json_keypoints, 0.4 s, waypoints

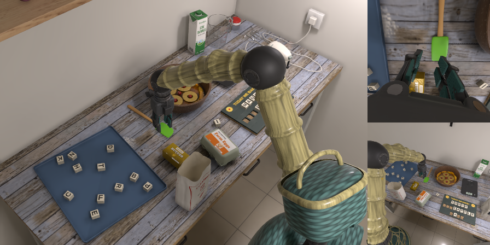R 720 -346 89, 0 0 -100, -44 -90 0, 40. Base. Camera 147 506 1217, 33 -59 -74, -85 -52 4
{"arm": {"points": [720.8, -346.6, 208.6, 733.5, -319.3, 88.6, 707.0, -373.2, 88.5]}, "base": [0.0, 0.0, 0.000]}

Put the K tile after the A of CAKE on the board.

{"arm": {"points": [811.7, -232.2, 208.7, 812.7, -201.2, 89.0, 811.3, -261.2, 88.4]}}
